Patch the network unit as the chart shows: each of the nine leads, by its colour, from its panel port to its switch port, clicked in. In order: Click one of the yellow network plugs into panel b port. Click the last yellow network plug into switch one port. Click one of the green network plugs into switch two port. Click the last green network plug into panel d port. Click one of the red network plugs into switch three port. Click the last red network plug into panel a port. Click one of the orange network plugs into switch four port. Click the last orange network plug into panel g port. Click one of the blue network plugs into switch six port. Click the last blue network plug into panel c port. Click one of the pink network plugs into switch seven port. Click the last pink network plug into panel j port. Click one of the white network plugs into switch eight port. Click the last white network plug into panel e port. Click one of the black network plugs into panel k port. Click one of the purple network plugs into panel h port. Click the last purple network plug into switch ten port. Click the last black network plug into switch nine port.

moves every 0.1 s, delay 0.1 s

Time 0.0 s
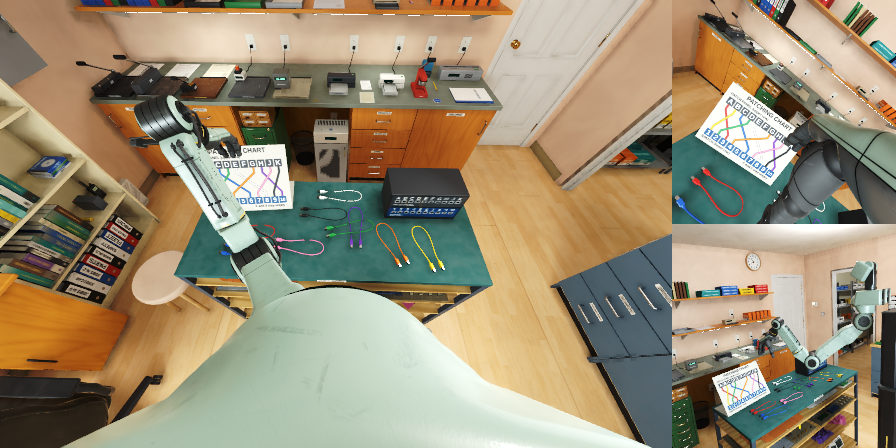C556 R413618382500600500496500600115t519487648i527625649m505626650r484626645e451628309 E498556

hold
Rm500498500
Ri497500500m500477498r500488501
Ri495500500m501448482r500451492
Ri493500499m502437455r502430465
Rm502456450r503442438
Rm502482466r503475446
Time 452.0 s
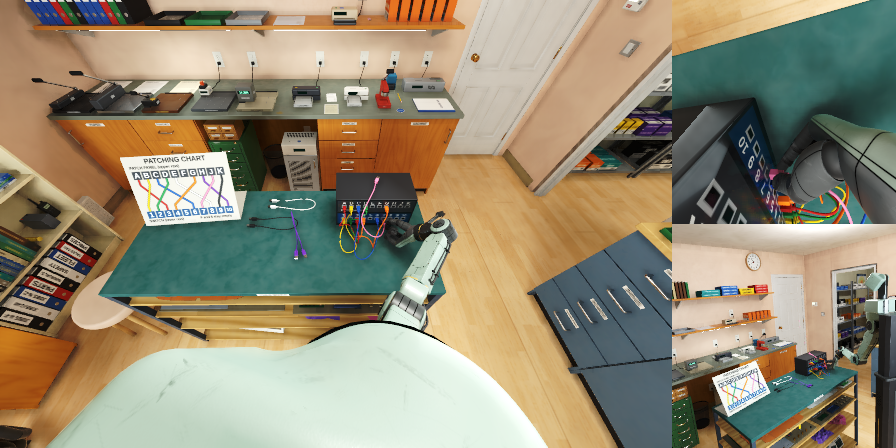C552 R553691401431512571500598483000t519544648i522568651m508552583r487549574e540648292 E530552

Rt504532486m500500496r500501497
hold
Rm500501497r500501497
hold
R499499500
Rm500501499r500501499
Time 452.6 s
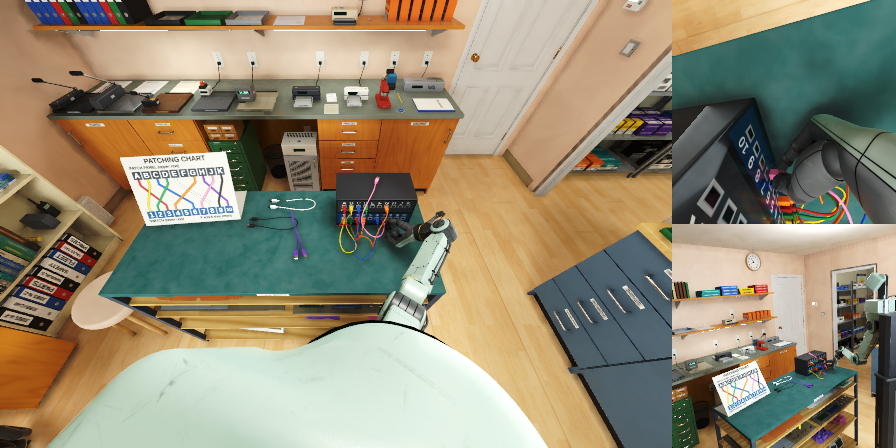C552 R553691401431512571500598483000t519544648i522568651m508553577r487550569e540648292 E530552

hold
hold
R499498502498500500500
R499497505495500500500
R499496507494500500500
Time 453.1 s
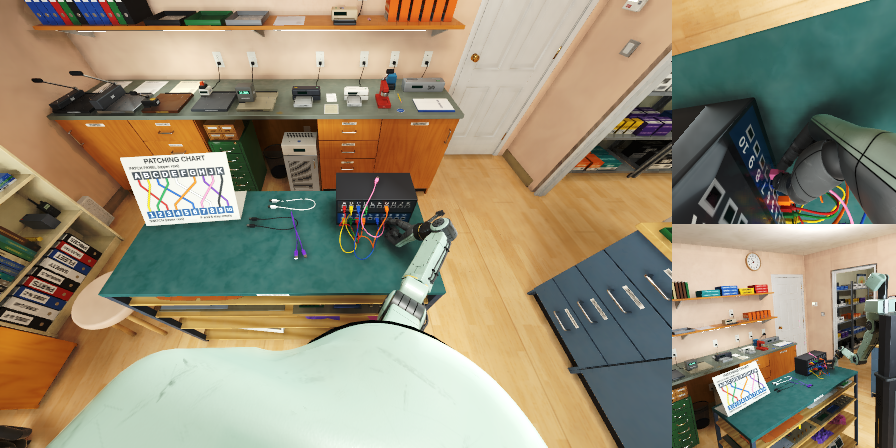C552 R553691401431514571500598480000t519544648i522568651m508554576r487551568e540647293 E530552

R498496508494500500500
R496498509495504499500
R495498511496507499500
R497497511495502500500t508530487
R500497511493494501500t507529487
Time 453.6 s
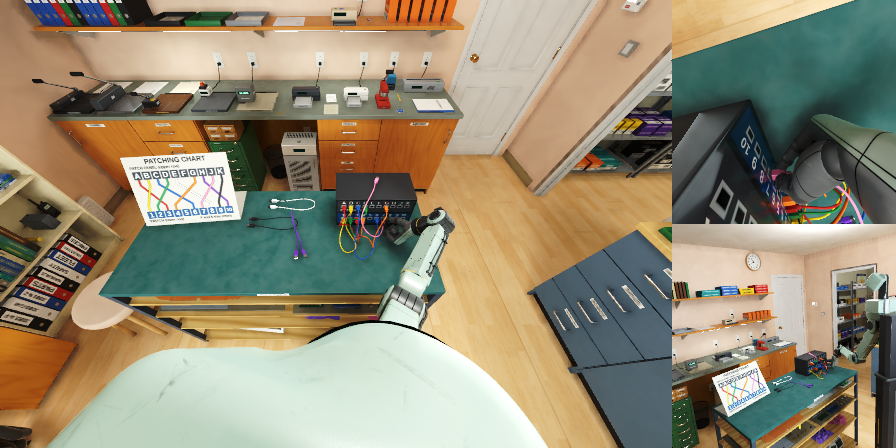C552 R553691403435522572499595469000t516547647i521570651m508554576r487551568e540646296 E530552

R502497512495490501500
R503496511498491501500
R499497508500498500500
R495499505502506498500
R493499503503510497500
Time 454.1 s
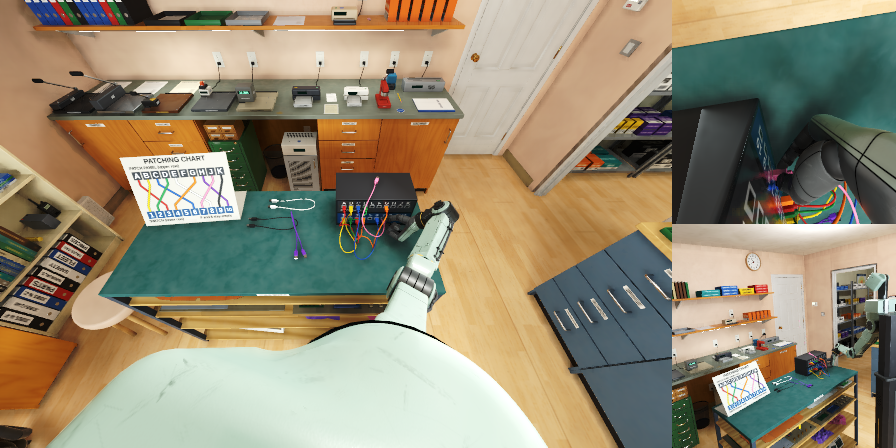C552 R553690404428526564500593463000t514548646i521570651m508554576r487551568e545636304 E530552

R492498503502509498500
R495497504501502500500
R499497506500494502500
R501498507499490502500
R502499507499491502500
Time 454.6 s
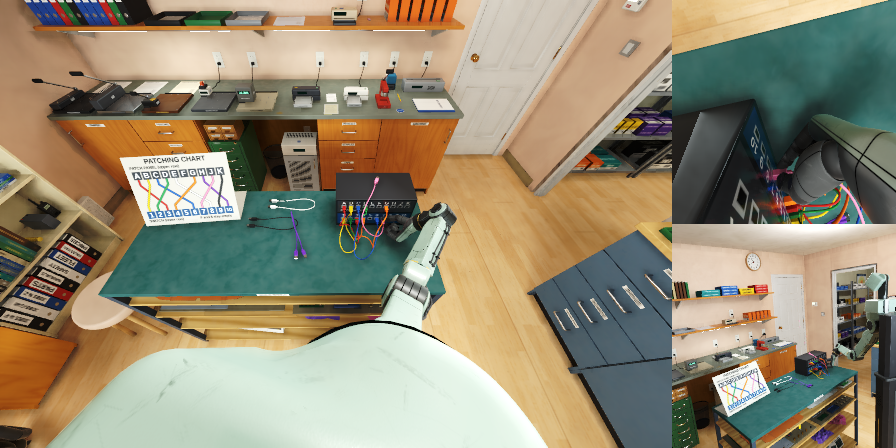C552 R553690404430526567500593464000t514548646i521571651m508554576r487551568e542641301 E530552

R499498505500498500500
R495497504502506498500
R492497503503510498500
R492497503503509498500
R495498505501502500500
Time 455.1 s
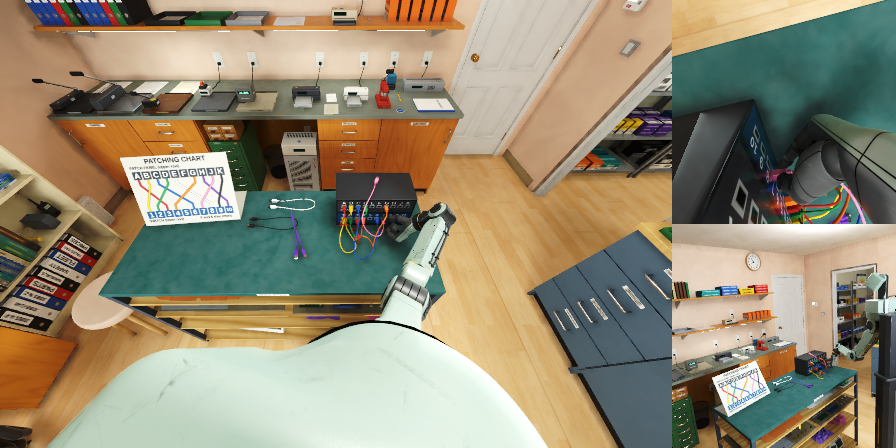C552 R553690404434526570500593464000t515548646i521571651m508554576r487551568e542641301 E530552

R498498506500494502500
R499498506
R498498505500498500500
hold
hold
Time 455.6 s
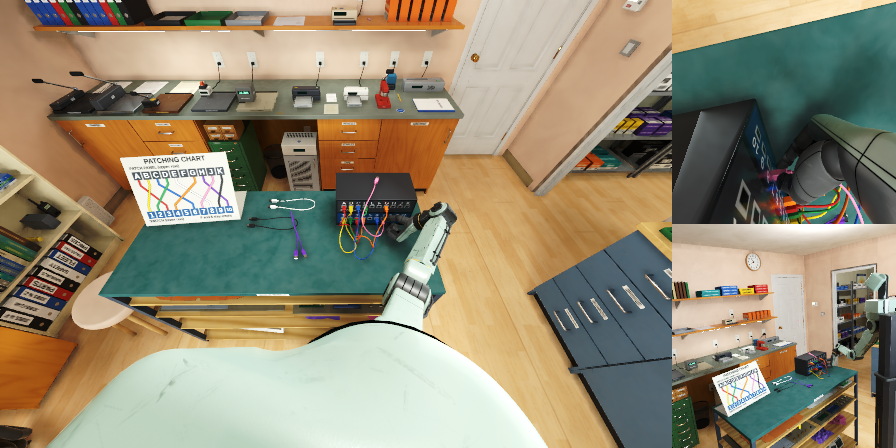C552 R553690404431526567500593464000t514548646i521571651m508554576r487551568e543640302 E530552

R497498505
R497498506
hold
R497498507
hold
hold
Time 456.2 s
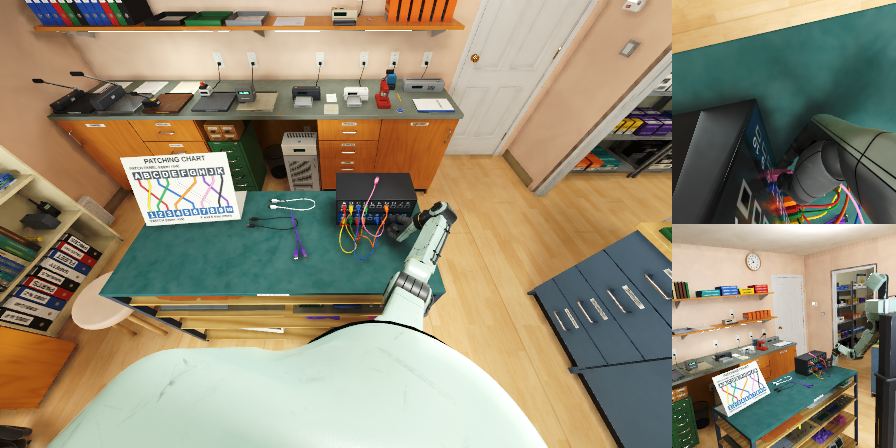C552 R553690404430527567500593463000t514548646i521571651m508554576r487551568e543639303 E530552

hold
R497499503504500500500
R498500500508500500500
R498500498509500500500
R499501496508500500500
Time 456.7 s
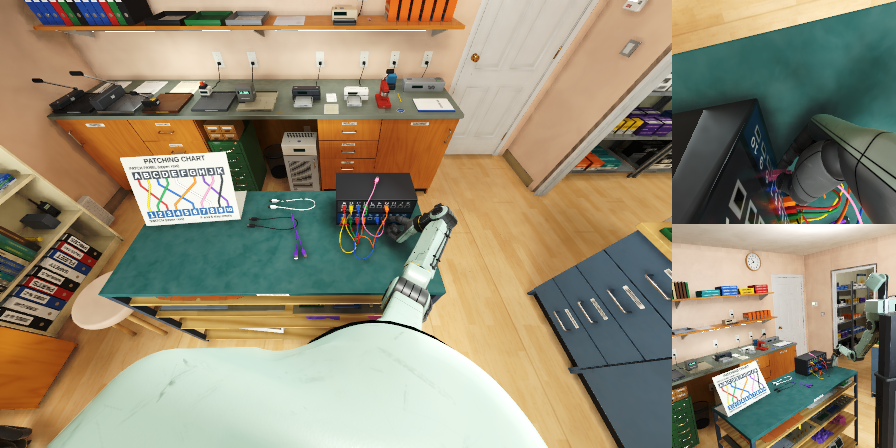C552 R553691403431522568500595470000t515548646i521570651m508554576r487551568e543642300 E530552

R499499497
R499498498
hold
Rt505529487
hold
R499499498
hold
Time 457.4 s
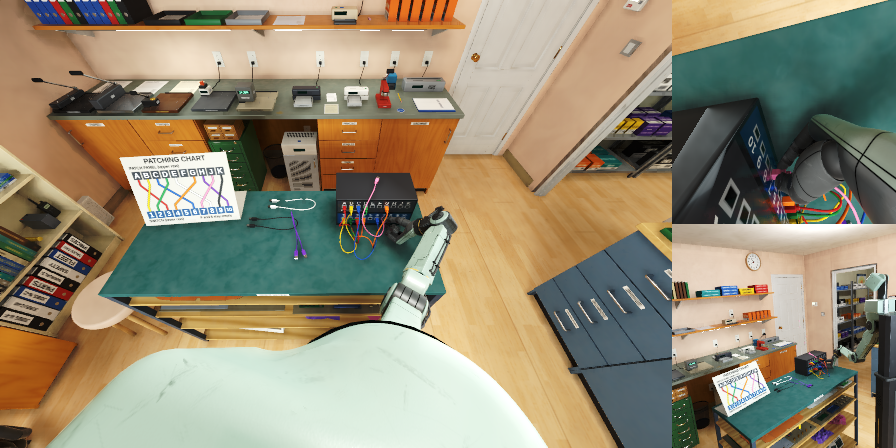C552 R553691403431519570500597475000t516547647i521570651m508554576r487551568e542644296 E530552

hold
Rt502515495i503480493
Rt500500499i500499500
Rt500499500i500501500
hold
Rt500499500i500500499
hold
Rt500495500i499504499m500500501r500500501
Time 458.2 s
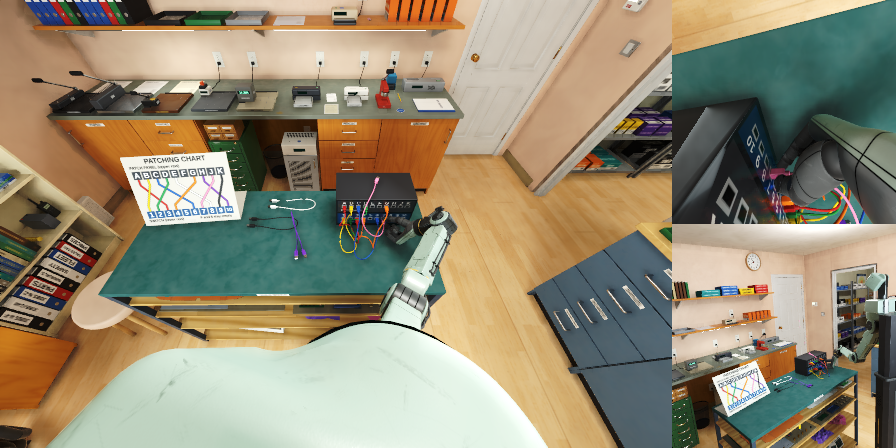C552 R553690402430518570500597475000t516544647i521573652m508554576r487551568e542644296 E530552

Rt502492501i499506499m500501504r500498506
Rt503493501m500499508r500499506
Rt503497501i500501499m500496507r500499507
Ri500498500m500499507r500499506
Rm500500506r500499505
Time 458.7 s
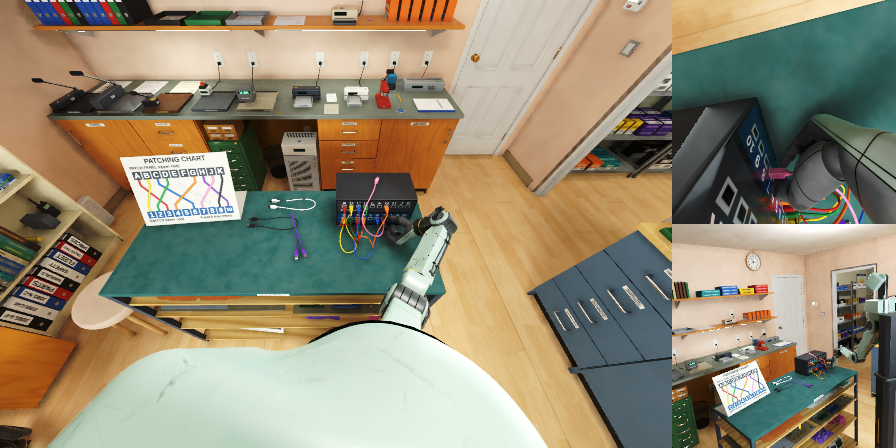C552 R553690402430518570500597475010t518537648i520578650m508552583r487550574e542644296 E530552

R502499498m500500503r500499503
R506498494m499500502
R511497489
R515496485
R516496484
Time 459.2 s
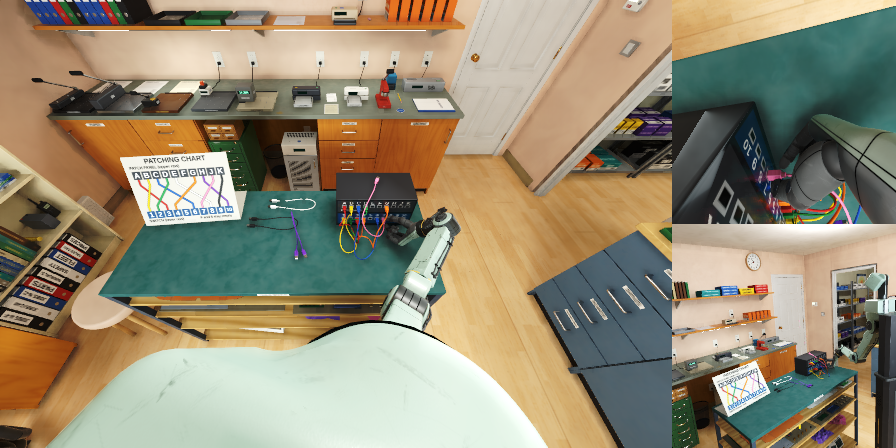C552 R556690400431518570500597475008t519537648i521576650m508552589r487548579e543645295 E530552

R516496484
R514497486
R511497489
R506498493
hold
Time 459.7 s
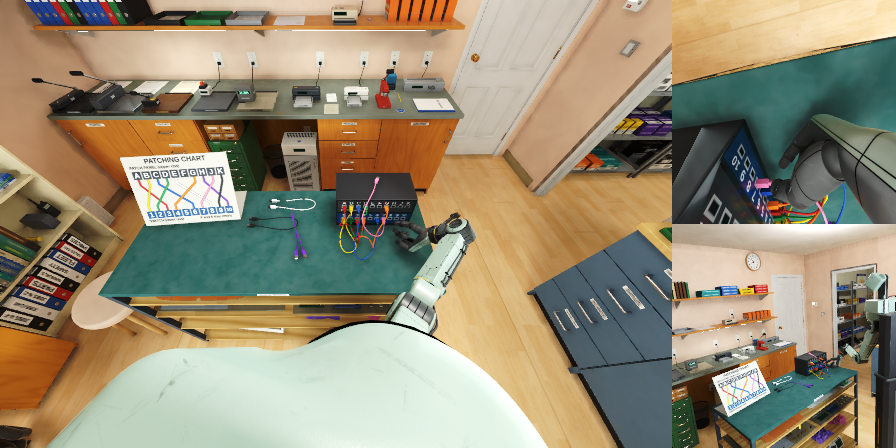C552 R564688392431518570500597475008t519537648i521576650m508552589r487548579e545646291 E530552

hold
hold
hold
R503498492
R506496484
R509495476
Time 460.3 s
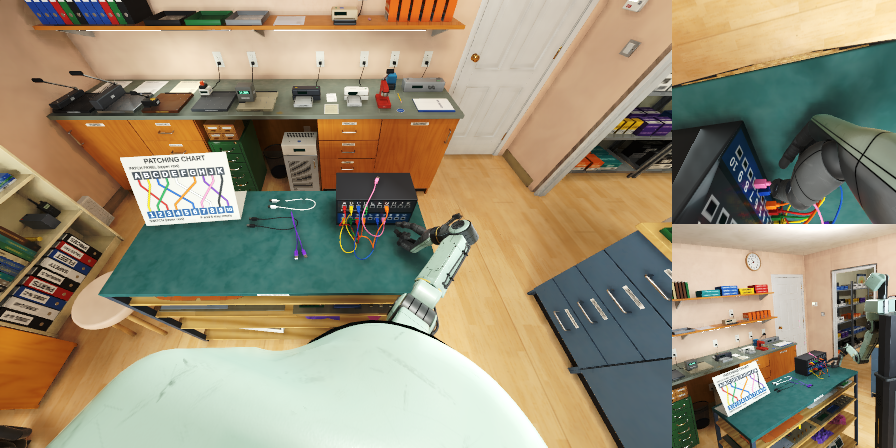C552 R565687390430518570500597475008t519537648i521576650m508552589r487548579e545647289 E530552

R510493471
R510490476500498495500
R508487486500496490500
R504486502499495486500
R500487515499494484500
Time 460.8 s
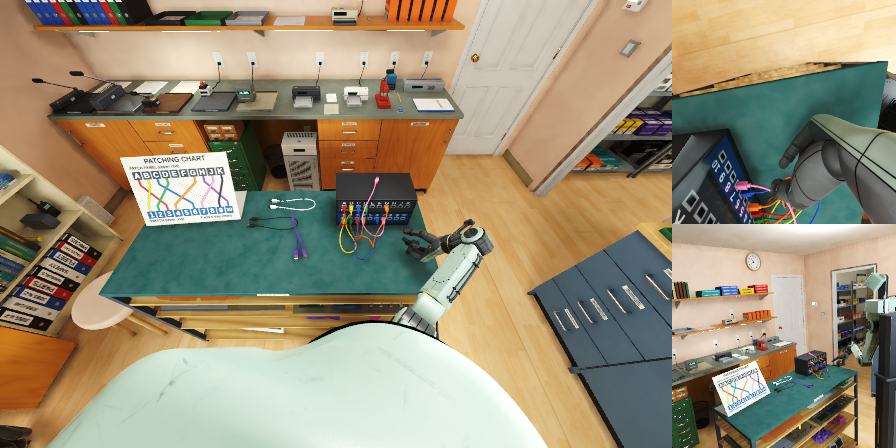C552 R570683378431524568508596475008t519537648i521576650m508552589r487548579e544651283 E530552

R498486521499493484500
R497486521499494483500
R495487519498495483500
R494485517498496483500
R492484515499497483500
